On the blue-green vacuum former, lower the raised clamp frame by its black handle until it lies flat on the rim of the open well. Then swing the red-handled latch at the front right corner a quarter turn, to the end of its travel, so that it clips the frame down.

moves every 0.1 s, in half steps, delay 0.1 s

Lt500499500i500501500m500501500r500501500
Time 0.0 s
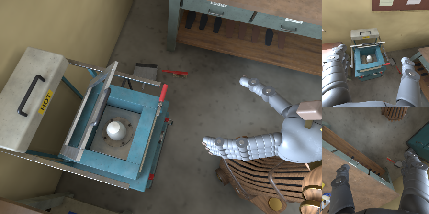C571 R706665410500600500413500450126t500425645i523574647m500574647r477574647e761571355 L531589275425550544551500586126t500576645i523426647m500426647r477426647e564620189

L494502509503500493500t500495500i500505500m500505500r500505500
L481504523510498482500i500505500m500505500r500505500
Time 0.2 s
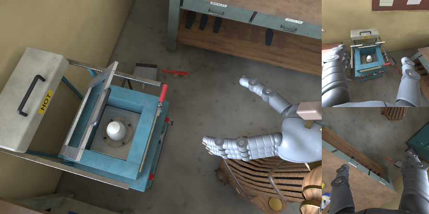C571 R706665410500600500413500450126t500425645i523574647m500574647r477574647e761571355 L530589275426550544551499586126t500575645i523427647m500427647r477427647e564620189

L462510546519496465500t500495500i500505500m500505500r500505500
L445518571529494447500t500496500i500504500m500504500r500504500
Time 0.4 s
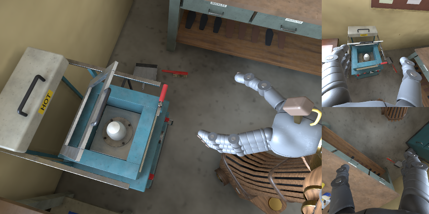C571 R706665410500600500413500450126t500425645i523574647m500574647r477574647e761571355 L528589279430555546549490586123t500571645i523431647m500431647r477431647e564618190

L434524584537490438500t500496500i500505500m500505500r500505500
L428526590542484435500i500503500m500503500r500503500
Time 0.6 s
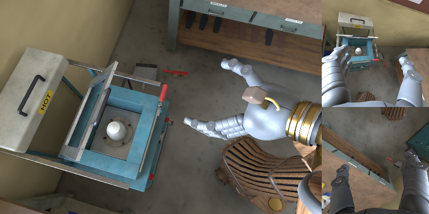C571 R706665410500600500414500450126t500425645i523574647m500574647r477574647e761571355 L521592287442563551542470585118t500569645i523434647m500434647r477434647e565612192

L427528591544480434500t500499500i500499500m500499500r500499500
L427530588544476434500t500493502i500503501m500503501r500503501
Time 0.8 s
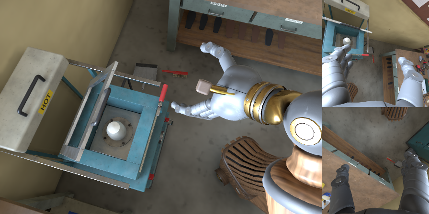C571 R706665411500600500414500450126t500425645i523574647m500574647r477574647e761571355 L514595298455568558526447581114t500567645i523436647m500436647r477436647e563607196

L431530586544472434500t500499500i500501500m500501500r500501500
R502498499 L432532585544470434500t500493502i500504501m500504501r500504501
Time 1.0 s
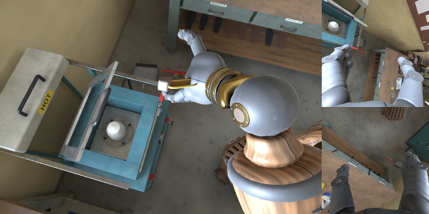C571 R706665411500600500414500450126t500425645i523574647m500574647r477574647e761571355 L506599308466568565502431572112t500565646i523436647m500436647r477436647e561602202

L431534584546468433500t500486502i500508501m500508501r500508501
L431536584546466433500t500497500i500501500m500501500r500501500
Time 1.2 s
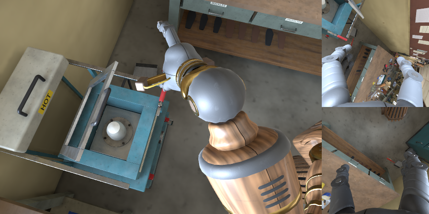C571 R706665410500600500414500450126t500425645i523574647m500574647r477574647e761571355 L499602317475564573476423559108t500563646i523438648m500438648r477438648e558599208

L434538580545464435500t500493500i500503500m500503500r500503500
L438538575545462435500t500509498i500495499m500495499r500495499
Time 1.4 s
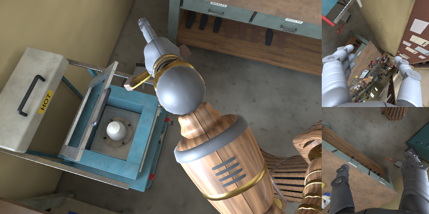C571 R706665411500600500414500450126t500425645i523574647m500574647r477574647e761571355 L493605324480559578455423546098t500557647i523441648m500441648r477441648e555597214

L443538567548460436500t500508498
L444540562547458439500
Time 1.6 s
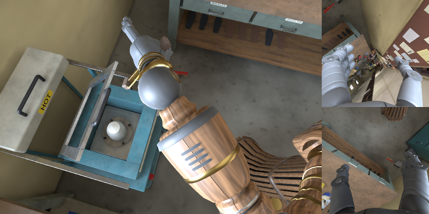C571 R706665411500600500414500450126t500425645i523574647m500574647r477574647e761571355 L484611335481547586427435520103t500560647i523439648m500439648r477439648e551597219

L449542554546456442500
L455540549546454444500
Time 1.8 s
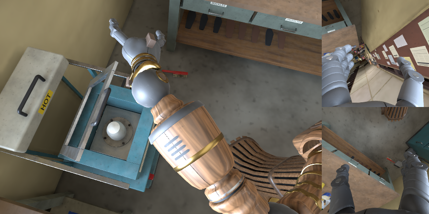C571 R706665411500600500414500450126t500425645i523574647m500574647r477574647e761571355 L478615342477537590412452497110t500564646i523437647m500437647r477437647e548599224

L463538536542458454500
L472534519535462465500
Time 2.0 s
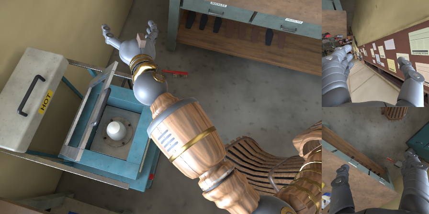C571 R706665411500600500414500450126t500425645i523574647m500574647r477574647e761571355 L473619347468527591407473475111t500565645i523437647m500437647r477437647e546600227

L480532510530466472500
L485534502533462470500
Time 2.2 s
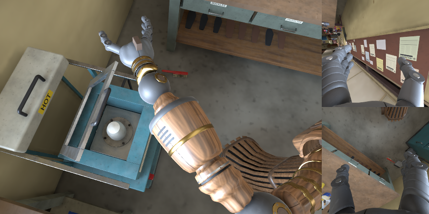C571 R706665411500600500414500450126t500425645i523574647m500574647r477574647e761571355 L470623348458521588409489460111t500565645i523437647m500437647r477437647e545602228

L485544490540454462500
L487550475546448456500
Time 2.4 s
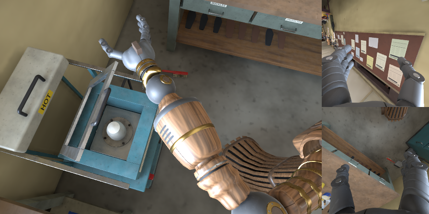C571 R706665410500600500414500450126t500425645i523574647m500574647r477574647e761571355 L468627348447515583416507446111t500565645i523437647m500437647r477437647e544604228

L492550460548448452500
L499546449549448449500
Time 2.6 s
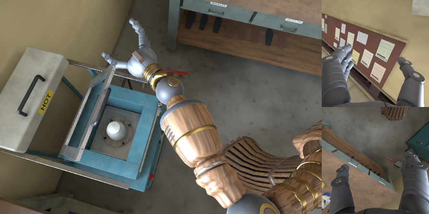C571 R706665411500600500414500450126t500425645i523574647m500574647r477574647e761571355 L466633345433512574432531434111t500565645i523437647m500437647r477437647e543608227

L503544440549448449500
L506542433546448449500
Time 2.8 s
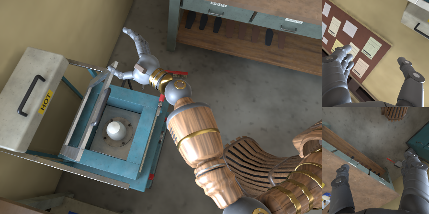C571 R706665411500600500414500450126t500425645i523574647m500574647r477574647e761571355 L466638339422513562454556431111t500565645i523437647m500437647r477437647e542612224

L510540428546448449500
L511540426545446451500
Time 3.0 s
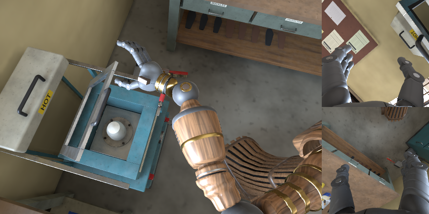C571 R706665410500600500414500450126t500425645i523574647m500574647r477574647e761571355 L467643331415520548481575436111t500565645i523437647m500437647r477437647e541617222

L512540423544444453500
L511538421540444455500
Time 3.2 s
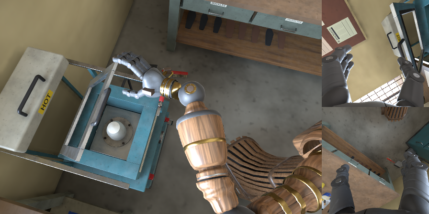C571 R706665410500600500414500450126t500425645i523574647m500574647r477574647e761571355 L468648322411529535508586449111t500565645i523437647m500437647r477437647e541623219

L510536424535446458500
L508528437528456465500
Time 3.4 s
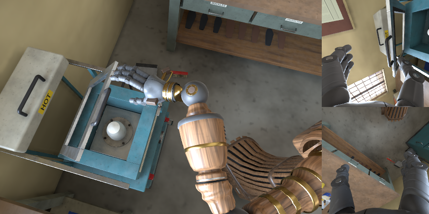C571 R706665411500600500414500450126t500425645i523574647m500574647r477574647e761571355 L470653314411540521532589467111t500565645i523437647m500437647r477437647e540628218

L506516456517470478500
L503510475509482488500
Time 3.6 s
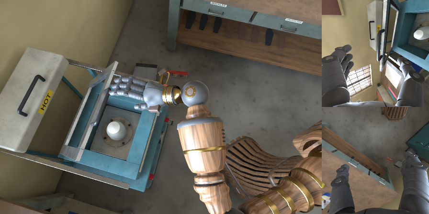C571 R706665410500600500414500450126t500425645i523574647m500574647r477574647e761571355 L471656308414550513547586482111t500565645i523437647m500437647r477437647e540635217

hold
L500498496500498500500
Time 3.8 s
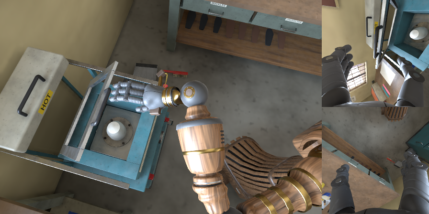C571 R706665410500600500413500450126t500425645i523574647m500574647r477574647e761571355 L471657305415552509551585486111t500565645i523437647m500437647r477437647e539638217

hold
hold
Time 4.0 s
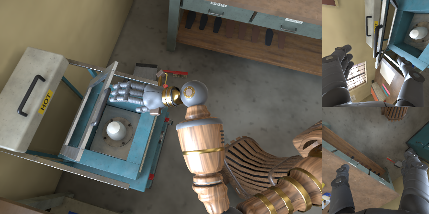C571 R706665411500600500414500450126t500425645i523574647m500574647r477574647e761571355 L471657305415552509551585486111t500565645i523437647m500437647r477437647e539638217

hold
L500500500
L500498500
hold
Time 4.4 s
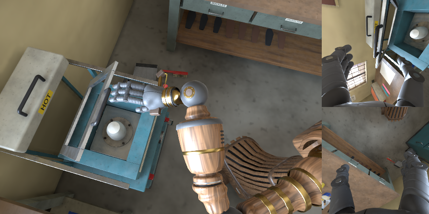C571 R706665410500600500414500450126t500425645i523574647m500574647r477574647e761571355 L471657305415552509551585486111t500565645i523437647m500437647r477437647e539638217

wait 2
L497500499t500490500i500507500m500507500r500507500e501520502
L493502500t500487500i500511500m500511500r500511500e498542504
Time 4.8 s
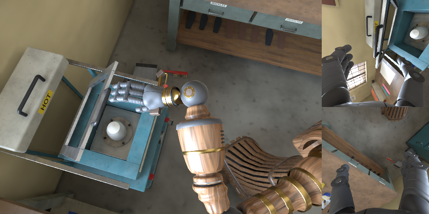C571 R706665411500600500414500450126t500425645i523574647m500574647r477574647e761571355 L471657305415552509550585486111t500565645i523437647m500437647r477437647e539638217

L481510500i500511500m500511500r500511500e494570513
L469520500t500493500i500511500m500511500r500511500
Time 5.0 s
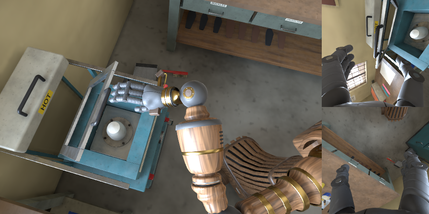C571 R706665411500600500414500450126t500425645i523574647m500574647r477574647e761571355 L470657305415552509551585486099t500559645i523442647m500442647r477442647e539643218

L457528503500498500500t500496500i500511500m500511500r500511500
L449530505498496501500t500496500i500511500m500511500r500511500
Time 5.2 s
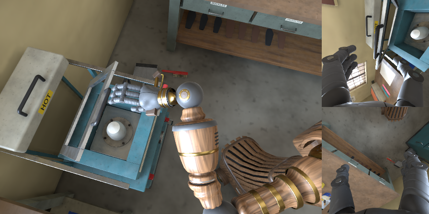C571 R706665410500600500414500450126t500425645i523574647m500574647r477574647e761571355 L467659305415552509551585486088t500554645i523448647m500448647r477448647e538652220

R500500500 L442536505497494499500t500494500i500511500m500511500r500511500
L433542505497494499500t500492500i500511500m500511500r500511500
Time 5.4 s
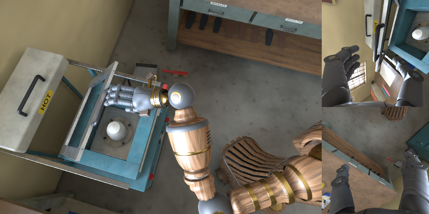C571 R706665410500600500414500450126t500425645i523574647m500574647r477574647e761571355 L461662305415552508551585486080t500552645i523455647m500455647r477455647e538664226

L438540505t500491500i500512500m500512500r500512500
L450534502498498501500t500490500i500512500m500512500r500512500
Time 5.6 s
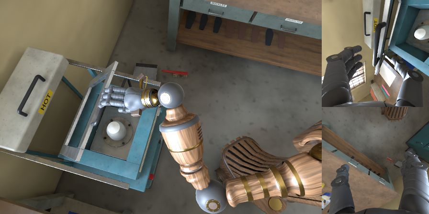C571 R706665411500600500414500450126t500425645i523574647m500574647r477574647e761571355 L454667306416553505552584487070t500549645i523461647m500461647r477461647e539673234

L465522500t500491500i500513500m500513500r500513500
L478512499t500489499i500513499m500513499r500513499
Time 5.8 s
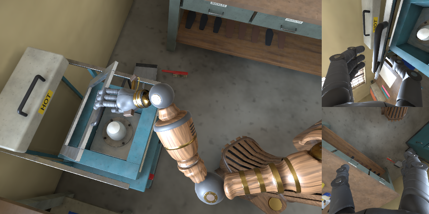C571 R706665411500600500414500450126t500425645i523574647m500574647r477574647e761571355 L448671307416554504553584486058t500544645i523468647m500468647r477468647e539677239

L490504499t500488499i500513499m500513499r500513499
L497500499t500488500i500513500m500513500r500513500
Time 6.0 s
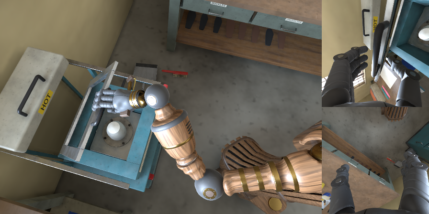C571 R706665410500600500414500450126t500425645i523574647m500574647r477574647e761571355 L445673307416553504552584486045t500539645i523476647m500476647r477476647e539678241

Lt500488500i500505500m500505500r500505500
Lt500488500i500505500m500505500r500505500
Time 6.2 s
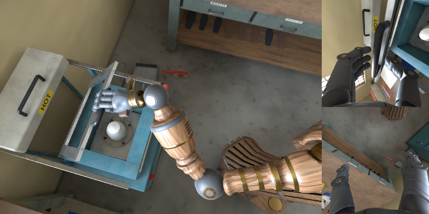C571 R706665410500600500414500450126t500425645i523574647m500574647r477574647e761571355 L445673307415553504552584486031t500532645i523483647m500483647r477483647e539678241

Lt500488500i500503500m500503500r500503500
Lt500488500
